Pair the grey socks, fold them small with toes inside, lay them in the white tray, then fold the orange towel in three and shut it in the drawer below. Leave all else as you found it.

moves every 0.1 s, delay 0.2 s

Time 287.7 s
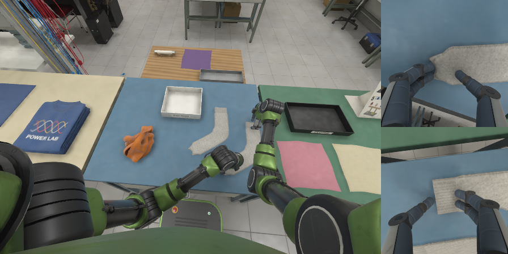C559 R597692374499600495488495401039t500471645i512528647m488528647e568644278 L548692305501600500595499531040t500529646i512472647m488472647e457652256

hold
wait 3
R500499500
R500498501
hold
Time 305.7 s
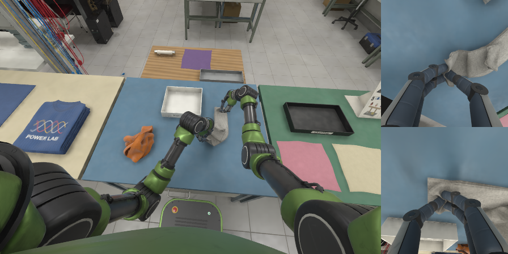C559 R553691400469595498518504402000t500492646i512503647m488503647e563631298 L521673345504600506582493556000t500509645i512497647m488497646e458651266

L537505532503497497500
L534515529503497497500
L528523524503497498500
L521528518502497498500
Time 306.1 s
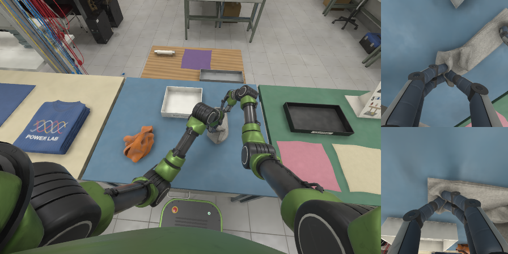C559 R553691400469595498518504402000t500492646i512503647m488503647e563631298 L534673356507599509580489559000t500509645i512497647m488497646e466647276

L514530513501497499500
L510529509501497499500
L507523506
L504516503
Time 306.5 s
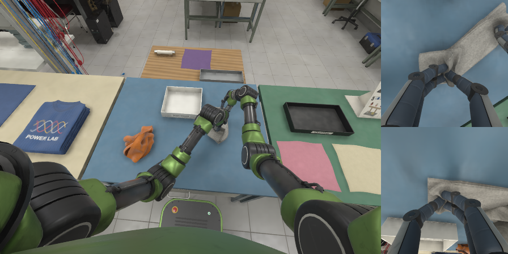C559 R553691400469595498518504402000t500492646i512503647m488503647e563631298 L541683362508599510577488562000t500509644i512497647m488497646e470645279

L502508501
hold
hold
hold
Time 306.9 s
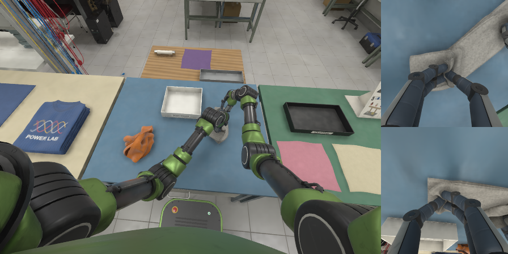C559 R553691400469595498518504402000t500492646i512503647m488503647e563631298 L542687363508599511577487563000t500509644i512497647m488497646e470645279

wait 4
L500500499t500475485i500520488m500518489
L500500500t500492494i500503495m500502496
Lt500512500i500482499m500482500
L500499500t500520501i500478500m500476501
Lt500523503i500474501m500474502
Lt500513501i500485501m500486501
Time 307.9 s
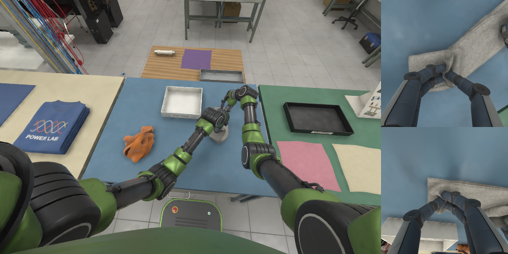C559 R553691400469595498518504402000t500492646i512503647m488503647e563631298 L543687363508599511577487563015t500517644i512486645m488485645e470645279

Lt500504500i500494500m500495500
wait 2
L501499500t500495499i500504499m500504499
L502499501t500491498i500507499m500507499
L503499502t500489498i500508499m500508499
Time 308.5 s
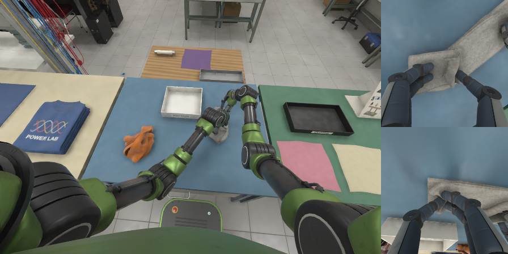C559 R553691400469595498518504402000t500492646i512503647m488503647e563631298 L543687363508599511577487563041t500530645i512472646m488471646e470644279

L503499502t500494499
L503499502t500507502i500495501m500495501
L503499503
L503499503m500494501
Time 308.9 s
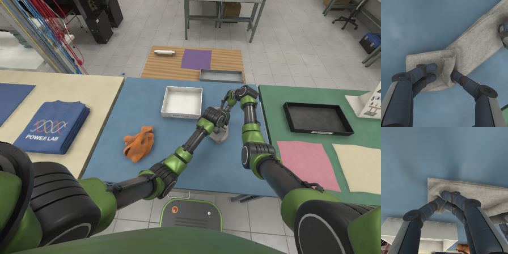C559 R553691400469595498518504402000t500492646i512503647m488503647e562631298 L544687364508599511577487563024t500520643i512479645m488479645e471644280

L503497503
L503492502
L503484502
L501475501
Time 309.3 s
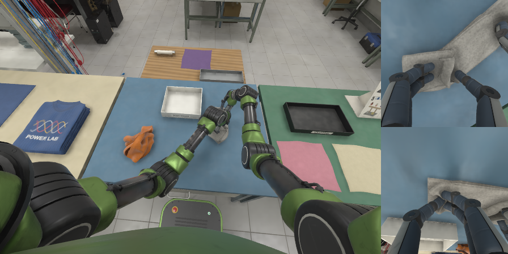C559 R553691400469595498518504402000t500492646i512503647m488503647e563631298 L545687365508599511577487563039t500529645i512473646m488472646e473643282

R499496498 L493471500500502500500
R499492497500500499500 L482471498499505501500
R498482493500499497500 L466475496499510502500
R496470488501499494500 L451481494498515503500
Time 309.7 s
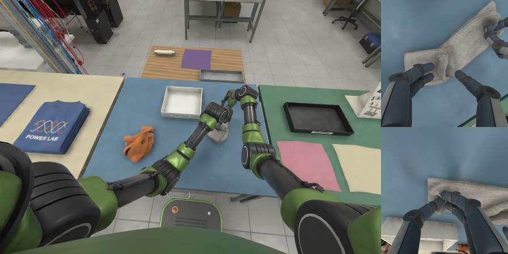C559 R552690400469595498518504402000t500492646i512503647m488503647e562632297 L545679366508599511578487562039t500529645i512473646m488472646e472642283

R494459481501498491500 L439486493497518504500
R492454472501498489500 L434488493497520504500
R490456463501497489500 L433488493497520504500
R489463454501496489500 L432489492497521504500
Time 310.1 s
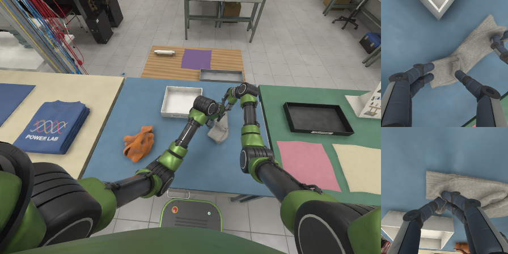C559 R552680396476597499520504402000t500492646i512503647m488503647e560636292 L528673364506600508588491548039t500529645i512472646m488472646e465645281

R488474448501495489500 L433489492497521504500
R488485444501495489500 L435490492496520504500
R487497442501495490500 L443491494496518503500
R488509443500496492500 L454493495497514503500
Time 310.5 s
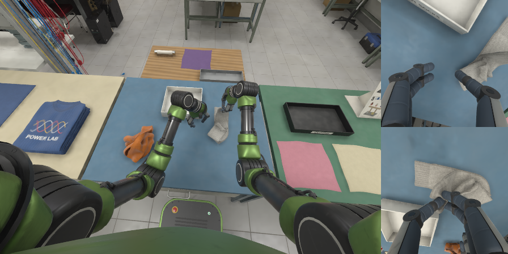C559 R548668380489599500525503403000t500492646i512503647m488503647e556643280 L505669362503600504597496524039t500529645i512472646m488472646e457647281

R489520450500497494500 L470495497498509502500
R492527459 L484497498
R494531469
R496533477
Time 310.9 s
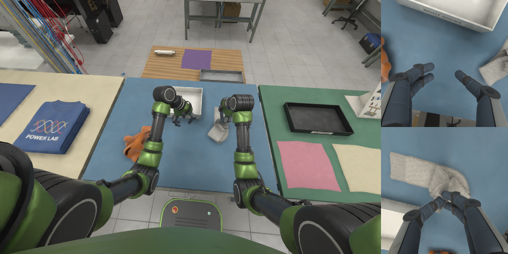C559 R545671362499600501529501404000t500492646i512503647m488503647e554650263 L490667361501600501600499509039t500529645i512472646m488472646e454647282

R497529484
R498523489
R499514493
hold
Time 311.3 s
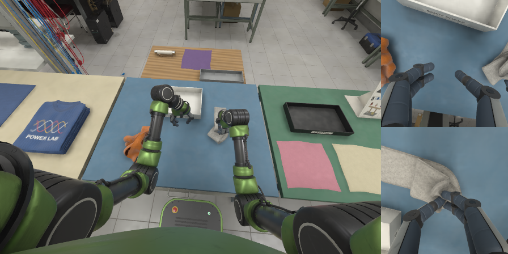C559 R543682354499600500529501404000t500492646i512503647m488503647e554652254 L489667361500600500600500509039t500529645i512472646m488472646e453647283

hold
hold
hold
hold
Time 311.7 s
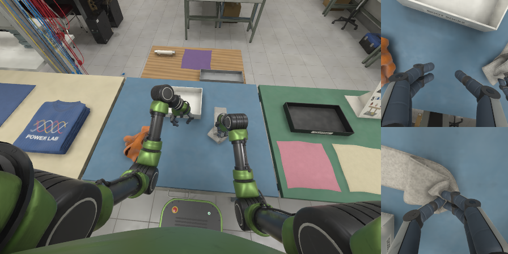C559 R543685353499600500529501404000t500492646i512503647m488503647e555652253 L489667361500600500600500509039t500529645i512472646m488472646e454647283

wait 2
Rt500527483i500481488m500480488 L500499499500501500500t500508500i500491500m500491500
R500499498t500509493i500498496m500497496 Lt500517500i500483500m500483500
R500500497t500487499i500515499m500515499 L500499499500502500500t500524500i500476500m500476500
R500500496t500479500i500522500m500522500 Lt500527500i500473500m500473500
R501500495t500476502i500526501m500526501 L500499499500502500500t500527500i500476500m500474500
R501499494t500486501i500516501m500516501 L500499499500502500500t500518500i500479500m500482500
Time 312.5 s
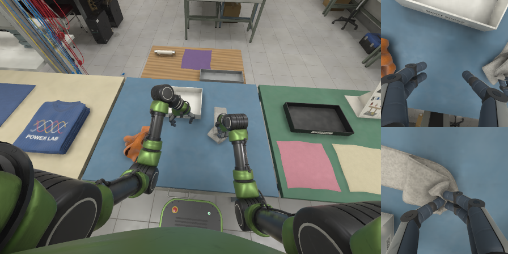C559 R543685353499600500529501404013t500483644i512513645m488513646e555652252 L489667361500600500600500507085t500552646i512450647m488450647e454646283

R500499491t500495500m500507500 L500499499500502500500t500511499m500488499
R498500487t500501500i500501500m500501500 L500500499500502500500
R496500483t500501500 L500500499500502500500
R496501480500499500500 L500499499500503500500
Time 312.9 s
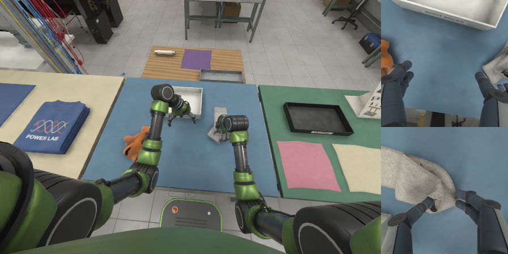C559 R543685350499600501529501404041t500470645i512529646m488528646e555652250 L489667361500600500600500505124t500571646i512429647m488430647e454646283

R495500479500498500500 Lt500501500
R495501478 L500499499500503500500
R495501479500498499500
R495501479500498499500 L500500499500502500500
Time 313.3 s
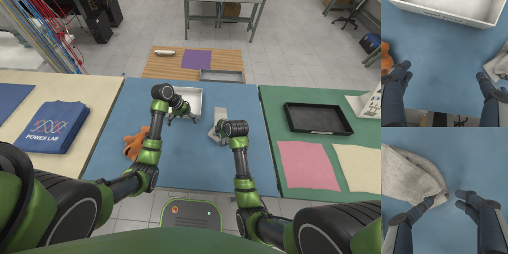C559 R541685343499600501531501405041t500471645i512529646m488528647e555653243 L489666361500600500600500501126t500572645i512429647m488429646e454646284

R495498479500498500500 L500500499500502500500
R495494480500498500500 L500499499500503500500
R496486482499497500500
R497477486500497500500 L500499499501502500500
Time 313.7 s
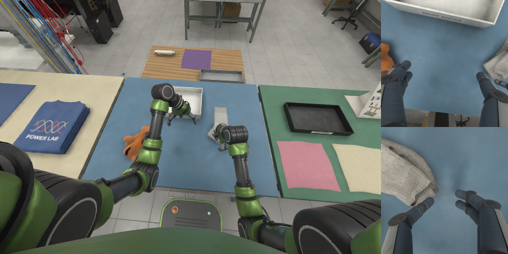C559 R539685336500600501533501406041t500471645i512529646m488528647e556653237 L489667361500600500600500499126t500572645i512429647m488429646e454646284

R499472495 L500500499501502500500
R502471507 L500500499500503500500
R507476527500502500500
R511483544500504500500 L499499500500502500500
